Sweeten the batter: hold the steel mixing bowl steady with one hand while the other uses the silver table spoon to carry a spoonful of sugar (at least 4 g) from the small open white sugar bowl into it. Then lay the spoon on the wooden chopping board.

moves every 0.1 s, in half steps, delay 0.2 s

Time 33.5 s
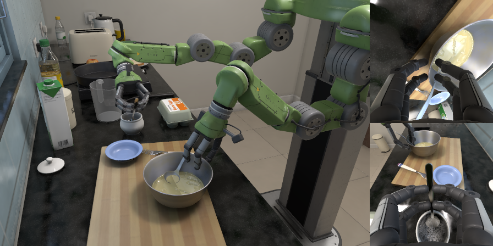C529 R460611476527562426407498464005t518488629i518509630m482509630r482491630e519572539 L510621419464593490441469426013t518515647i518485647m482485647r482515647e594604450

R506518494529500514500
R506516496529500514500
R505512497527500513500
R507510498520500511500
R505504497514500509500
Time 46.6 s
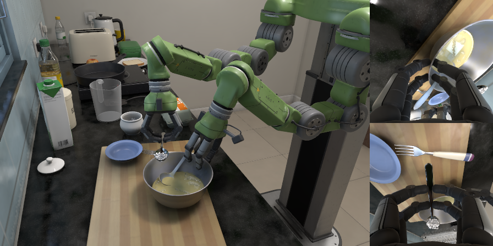C529 R487614432505597475600496503005t518488630i518509630m482509630r482491630e536576500 L511621418464593490441469426000t518507647i518491647m482492647r482508646e594604450

R495488490501482528500
R490484491501484530500
R491484489500486532500
R490486491499486534500
R491484489498486533500
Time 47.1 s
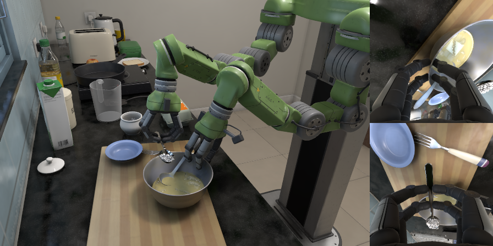C529 R485612428490597476597515519005t518488630i518509630m482509630r482491630e540579497 L511621418464593490441469426000t518507647i518491647m482492647r482508646e594604450

R490484491496486532500
R490486491493486534500
R492486491493486534500
R494486492493486534500
R494486492494486532500
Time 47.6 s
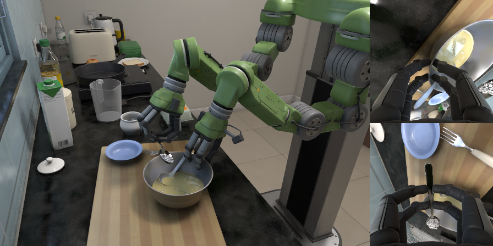C529 R480608424463588470583545532005t518488630i518509630m482509630r482491630e545589496 L511622418464593490441469426000t518507647i518491647m482492647r482508646e594604450

R496488492492486531500
R496486492489486532500
R496488494489486532500i500496498m500497499r500503499
R496488494489486532500
R497488495487486532500
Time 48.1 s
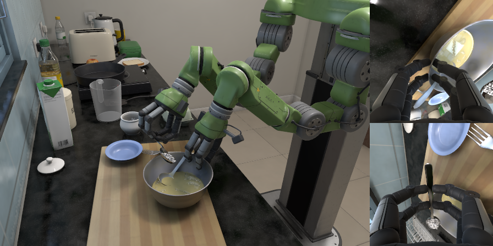C529 R478604421445572459562569537005t518488630i518509630m482509630r482491630e551601498 L511622418464593490441469426000t518507647i518491647m482492647r482508646e594604450

R497488495486486531500
R497490495484486529500
R499492497484488529500
R498492499484488529500
R498492499484488529500
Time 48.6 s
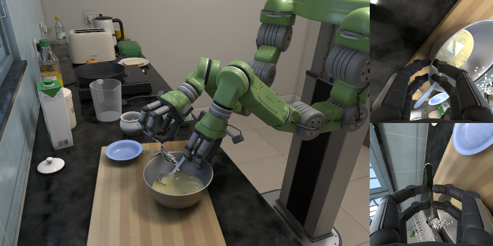C529 R477601419434550444537586535005t518488630i518509630m482509630r482491631e555613504 L511621418464593490441469426000t518507647i518491647m482492647r482508646e594604450

R498492499486488525500
R500494500487490519500
R499494502489492515500
R501494503492496512500
R502498501496498507500
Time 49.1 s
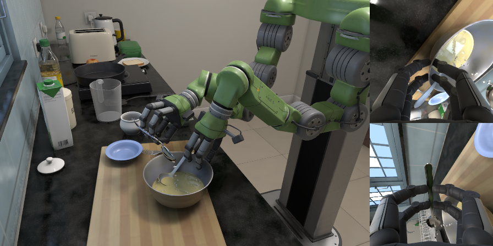C529 R476599418432530434515595527005t518488630i518509630m482509630r482491631e559623510 L511621418464593490441469426000t518507647i518491647m482492647r482508646e594604450

R502498501497498503500
hold
hold
hold
hold
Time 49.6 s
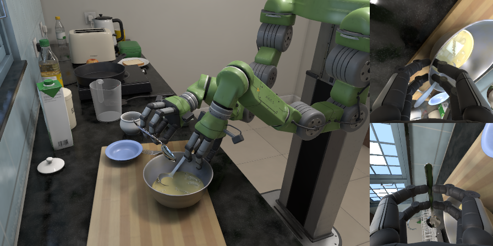C529 R476599418432523431509597524005t518488630i518509630m482509630r482491631e560625512 L511621418464593490441469426000t518507647i518491647m482492647r482508646e594604450

hold
R502498501
L501496504
hold
hold
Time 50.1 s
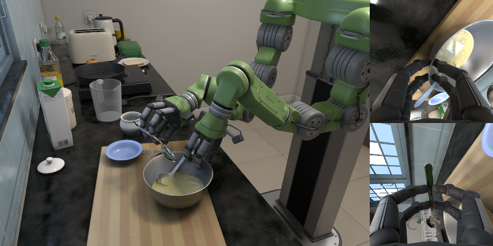C529 R476599418432523431509597524005t518488630i518509630m482509630r482491631e560625512 L511621418464593490441469426000t518507647i518491647m482492647r482508646e594604450

hold
hold
hold
hold
hold
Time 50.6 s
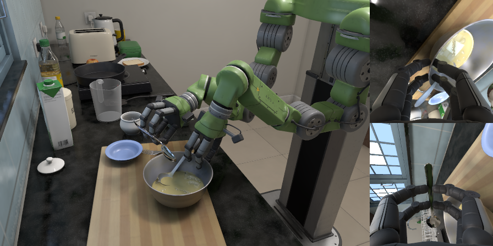C529 R476599417432523431509597524005t518488630i518509630m482509630r482491631e560625512 L510621419464593490441469426000t518507647i518491647m482492647r482508646e594604450

hold
hold
hold
hold
hold
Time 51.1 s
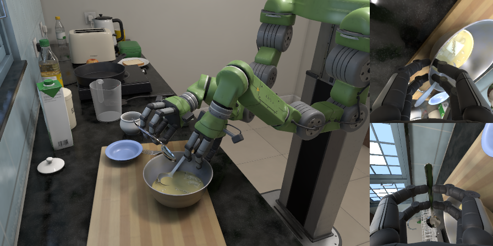C529 R476599417432523431509597524005t518488630i518509630m482509630r482491631e560625512 L510621419464593490441469426000t518507647i518491647m482492647r482508646e594604450

hold
hold
hold
hold
Ri500497499m500497498r500503498
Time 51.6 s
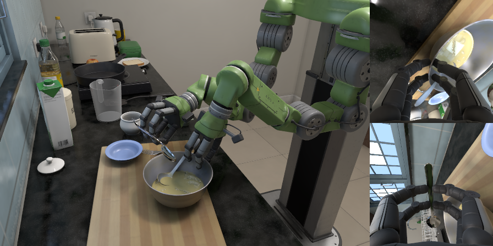C529 R476599417432523431509597524005t518488630i518509630m482509630r482491631e560625512 L510621419464593490441469426000t518507647i518491647m482492647r482508646e594604450

hold
hold
hold
hold
hold
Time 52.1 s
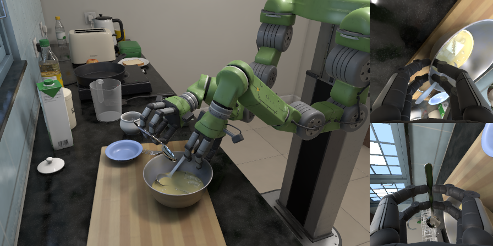C529 R476599417432523431509597524005t518488630i518509630m482509630r482491630e560625512 L510621419464593490441469426000t518507647i518491647m482492647r482508646e594604450

hold
hold
hold
Lt500498499i500504499m500503499r500498500
Lt500499500i500501500m500501500r500499500
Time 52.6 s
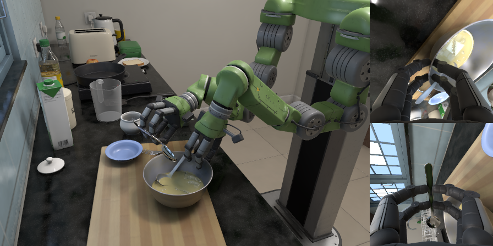C529 R476599417432523431509597524005t518488630i518509630m482509630r482491630e560625512 L510621419464593490441469426000t518507647i518491647m482492647r482508646e594604450

Lt500501500i500499500m500499500r500501500
Lt500502500i500499500m500499500r500502500
Lt500502500i500498500m500498500r500503500
Lt500503500i500498500m500498500r500503500
Lt500507500i500494500m500494500r500506500
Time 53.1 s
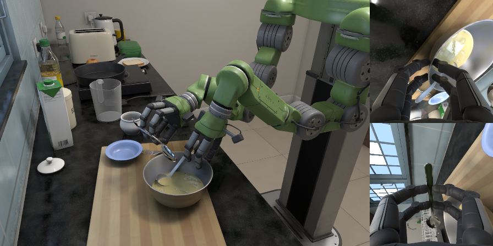C529 R476599417432523431509597524005t518488630i518509630m482509630r482491630e560625512 L510621419464593490441469426003t518509647i518489647m482490647r482509647e594604450

Lt500508500i500493500m500493500r500507500
hold
hold
hold
Lr500501500
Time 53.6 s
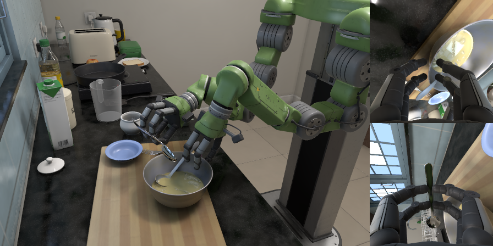C529 R476599417432523431509597524005t518488630i518509630m482509630r482491630e560625512 L510621419464593490441469426019t518517647i518483647m482483647r482517647e594604450

hold
hold
hold
L504498501
R501496504501500498500 L504498501500502500500
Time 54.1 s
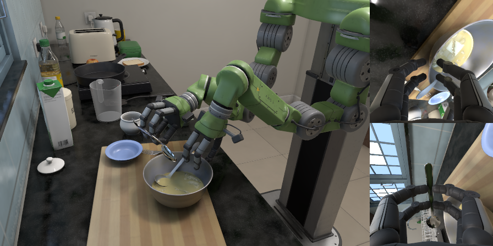C529 R476599417432523431509597524005t518488630i518509630m482509630r482491630e560625512 L510621419464593490441469426020t518518647i518482647m482482647r482518647e594604450

R498496506499502496500 L504498499500504500500
R496492511499508489500 L504496499500506500500
R494490519498514480500 L507496498500508500500
R494484525496520473500 L509494497500508500500
R495484534496526467500 L509490497500510500500
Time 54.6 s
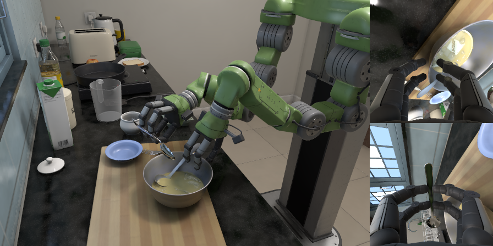C529 R475598419431527433515596523005t518488630i518509630m482509630r482491630e559624512 L511621418464593491438469428020t518518647i518482647m482482647r482518647e594604449

R498482539499530466500 L511482497500512500500e497496491
R503482541499532464500 L514474496500512500500e491498489
R507484542499534464500e487462470 L516466495500512500500
R513488544501536465500e484464472 L519458494500512500500
R515490543501536465500e487462470 L520450490500510500500e496472486
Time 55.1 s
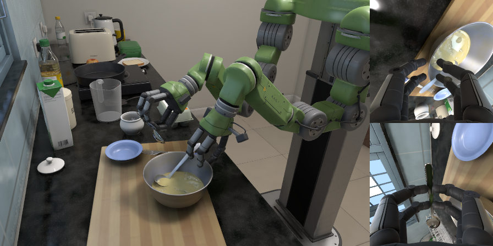C529 R474595428427547450547587513005t518488630i518509630m482509630r482491630e557616507 L514617417463593495432469434020t518518647i518482647m482482647r482518647e594604447

R520492542501536466500e491470482 L523454474500506500500e492476479
R522496543500536468500e490464480 L527470456500504500500e496486473
R523498539500536468500 L530484434
R524500537499536470500 L533492420
R525506538499538470500 L536498417
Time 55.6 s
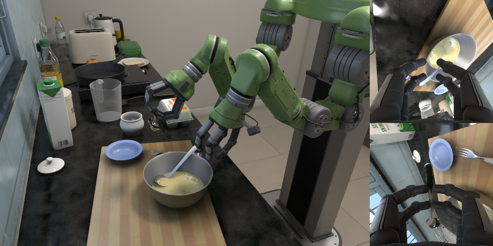C529 R479594440431567472571570493005t518488630i518509630m482509630r482491630e554608501 L519607409463593498427469439020t518518647i518482647m482482647r482518647e594598443

R525506538499538472500 L536498417498500499500
R526510536497538472500 L533498420
R524514535495540471500 L530498428
R524518535494542473500 L525496445
R525522533492542472500 L516496465
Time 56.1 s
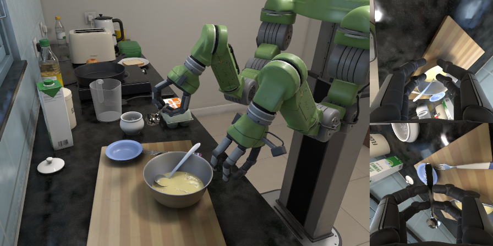C529 R486597449445583492580550466005t518488630i518509630m482509630r482491630e553600499 L528607387463593498427469439020t518518647i518482647m482482647r482518647e595596433

R525526533490542473500 L509498486
R523528531489542475500
R522532530489544477500
R521536526488544479500
R520542523485544480500
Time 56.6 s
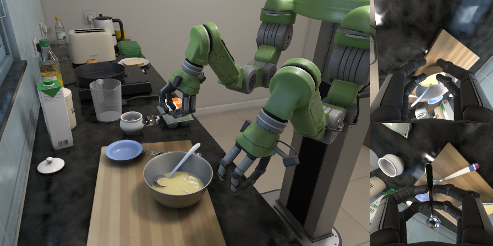C529 R492604457464593502569528434005t518488630i518509630m482509630r482491630e554591504 L530607380463593498427469439020t518518647i518482647m482482647r482518647e596595428

R517546520485544482500
R513550519484544484500
R511554516484544486500
R508556513485542489500
R503556509486538491500
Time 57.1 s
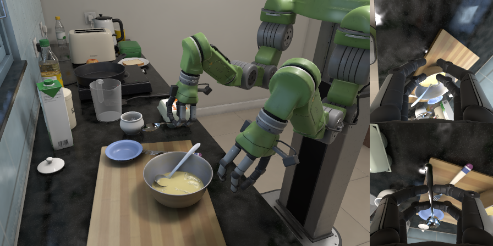C529 R497616462480598500540509409005t518488630i518509630m482509630r482491630e555590512 L530607380463593497427469439020t518518647i518482647m482482647r482518647e596595428

R500552506489530494500
R499544502493520496500
R497532501496510499500
R497526501
R497520501
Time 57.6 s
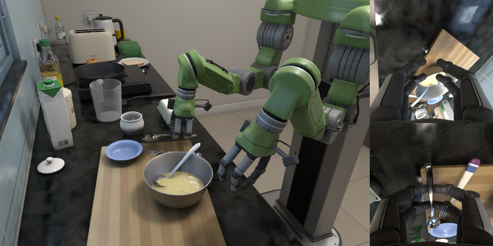C529 R497629463485599496515498401005t518488630i518509630m482509630r482491630e556597516 L530607380463593497427469439020t518518647i518482647m482482647r482518647e596595428

R498514499
R499510502
R499506502
hold
hold
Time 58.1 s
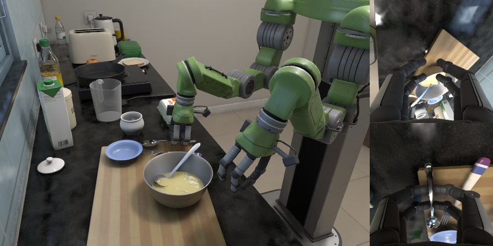C529 R496635462485599496514498401005t518488630i518509630m482509630r482491630e556601517 L530607380463593497427469439020t518518647i518482647m482482647r482518647e596595428

hold
Rt500501499i500499499m500499499r500502499
Rt500499500i500501500m500501500r500499500
R501500503
Rt500498500i500502500m500502500r500498500
Rt500497500i500503500m500503500r500497500
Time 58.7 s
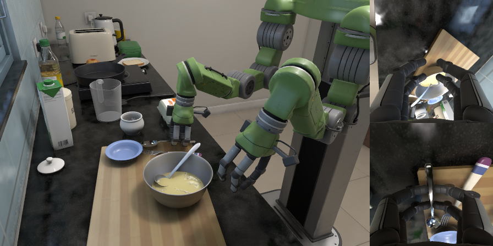C529 R496635462485599496514498401005t518488629i518510630m482509630r482491630e556601517 L530607380463593497427469439020t518518647i518482647m482482647r482518647e596595428

Rt500495500i500506500m500507500r500493500
Rt500495501i500507500m500508500r500493500
Rt500497501m500506500
Rr500497500
hold
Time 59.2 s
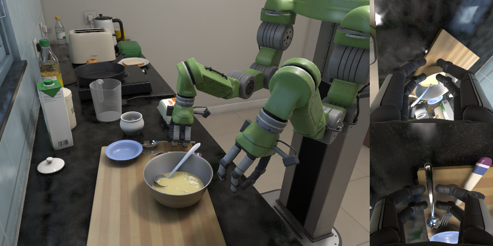C529 R496635462485599496514498401018t518482630i518516630m482516630r482484630e556601517 L530607380463593497427469439020t518518647i518482647m482482647r482518647e596595428

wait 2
R501500503
hold
R501496503
R501492503
R501484503
R501476503
R503462503497500501500
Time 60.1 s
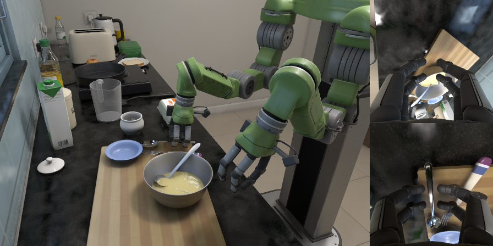C529 R496635462485599496514498401021t518482631i518518630m482518630r482482630e556601517 L530607380463593497427469439020t518518647i518482647m482482647r482518647e596595428

R506454506498500506500
R511440512496500511500
R515428518495500515500
R523422525492500516500
R527422532494500519500
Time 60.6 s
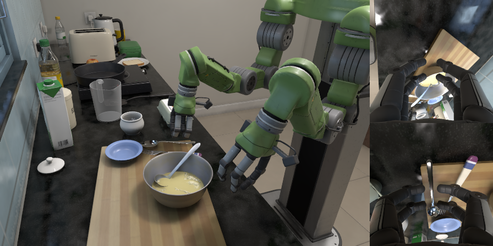C529 R497625463481598494514497401021t518482631i518518630m482518630r482482630e557597517 L530607380463593497427469439020t518518647i518482647m482482647r482518647e596595428

R525434532494500517500
R519454525496502511500
R512474515498502506500
hold
hold
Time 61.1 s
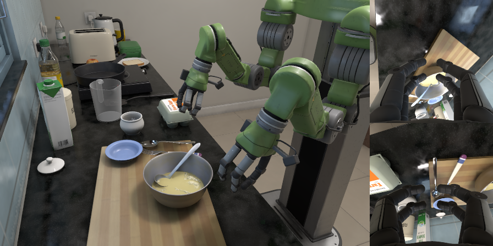C529 R502607469467594488515493401021t518482631i518518630m482518630r482482630e564594523 L531607381463593497427469439020t518518647i518482647m482482647r482518647e596595428

R501500503
hold
R504498501500498500500t500496500i500504500m500504500r500496500
R504498493502494501500
R509498478503488503500t500497500m500503500r500497500
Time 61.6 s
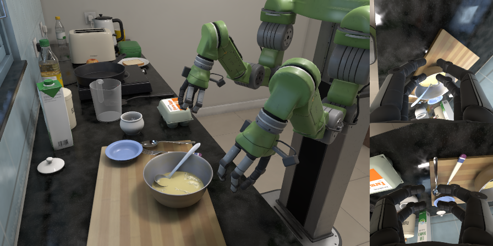C529 R503606470466593489515493401021t518481631i518518630m482518630r482482630e565594523 L530607380463593497427469439020t518518647i518482647m482482647r482518647e595595428

R514496463505482504500
R524490447508476503500
R532484435510472501500e506464462
R538482430513472500500e507454458
R540482431515474499500 L501498503
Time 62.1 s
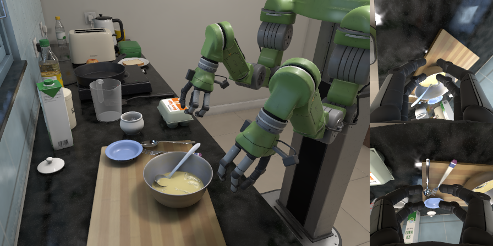C529 R506605460466593488529499404028t518478631i518522630m482522630r482478631e565593518 L530607380463593497427469439020t518518647i518482647m482482647r482518647e595595428

R538490437515474499500
R531494443515474499500
R525502451513474498500
R519508456513476498500
R513518460513474500500
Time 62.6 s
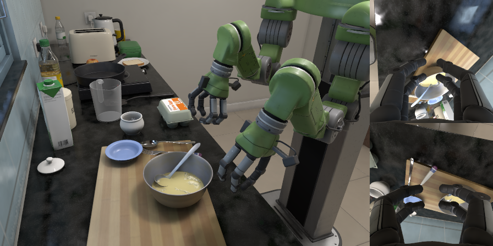C529 R515602443470595495551511415028t518478631i518522630m482522630r482478631e566582506 L530607380463593497427469439020t518518647i518482647m482482647r482518647e596594428

R508526463513472500500
R502534469512474502500
R495534475508478503500
R492534485504486501500
R490530492502492501500
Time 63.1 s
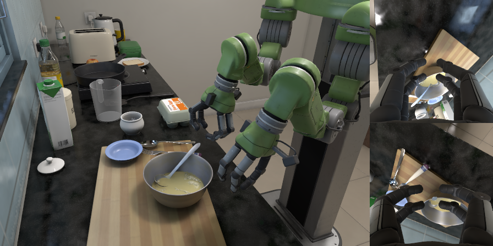C529 R517609433471596500569521431028t518478631i518522630m482522630r482478631e566581497 L530607380463593497427469439020t518518647i518482647m482482647r482518647e596594428

R491526497
R490524499
R492518499
R496512501
R499506502
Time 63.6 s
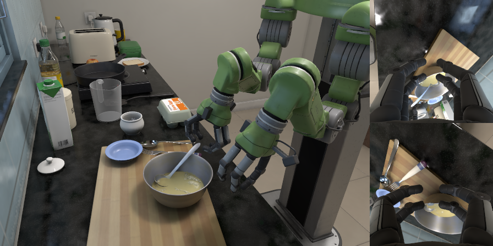C529 R514617430471596500572522435028t518478631i518522630m482522630r482478631e564585495 L530607380463593497427469439020t518518647i518482647m482482647r482518647e596594428

hold
hold
Rt500502500r500501500
R499496504t500507500i500495500m500495500r500505500
R497496503
Rt500504500m500495500r500505500
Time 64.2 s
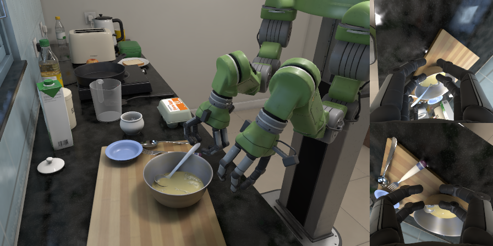C529 R514618430470596500572522435027t518479631i518522630m482522630r482479631e564586495 L530607380463593497427469439020t518518647i518482647m482482647r482518647e596594428

Rt500502500i500495500m500495500r500505500
Ri500495500m500495500r500505500
Rt500502500i500495500m500495500r500505500
Rt500503500i500495500m500495500r500505500
Rt500504500i500495500m500500499r500500499
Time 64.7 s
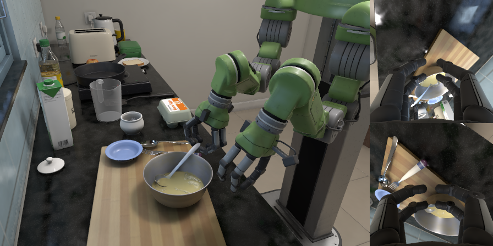C529 R513618430470596500572522435013t518485631i518514630m482514631r482486631e564586495 L530607380463593497427469439020t518518647i518482647m482482647r482518647e596594428

Rt500504500i500495500m500501499r500500499
Rt500504500i500495500
Rt500504500i500495500
Rt500504500i500496500
Rt500504500
